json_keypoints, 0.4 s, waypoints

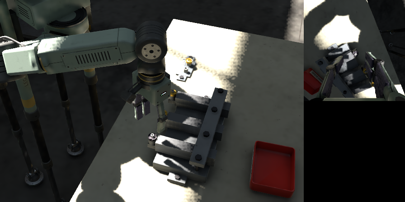R 648 -57 151, 0 0 -100, -100 8 0, 60. Base. Camera 1134 -553 895, -50 51 -70, 72 70 0
{"arm": {"points": [648.5, -57.1, 271.1, 687.9, -60.0, 151.0, 608.4, -53.5, 151.2]}, "base": [0.0, 0.0, 0.000]}

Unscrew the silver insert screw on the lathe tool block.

{"arm": {"points": [645.4, -48.0, 235.7, 664.8, -49.4, 115.7, 625.1, -46.0, 115.8]}, "base": [-0.2, 0.1, 0.000]}
